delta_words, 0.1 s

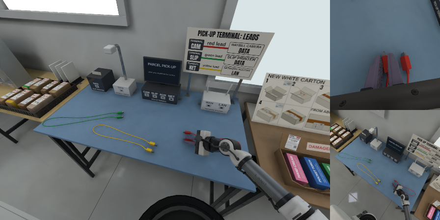R 120 601 397, -60 58 54, 13 -60 79, 11. Base. Camera 627, 0 69 72, 100 0 0

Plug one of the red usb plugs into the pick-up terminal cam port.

R down 3 near 3 tipaway 3 open 15
